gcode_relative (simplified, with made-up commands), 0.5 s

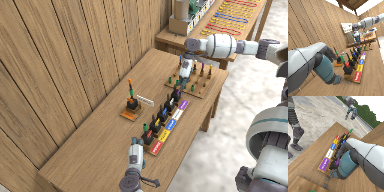R 608 -250 152, 0 0 -100, -7 100 0, 36, tips 21 19 153, 21 96 155, 9 55 93. L 540 319 215, 22 -52 -83, -59 60 -54, 68, tips 21 -14 153, 30 -102 155, 6 -102 155. Base. Camera 150 735 1242, 42 -52 -74, -82 -57 -7

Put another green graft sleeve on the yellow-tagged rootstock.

T1 G91 G1 X-6.5 Y-93.7 Z-54.4 A-0.1 B0.0 C-1.0 S35.7
T2 G91 G1 X0.0 Y0.0 Z0.0 A0.0 B0.0 C0.0 S68.5
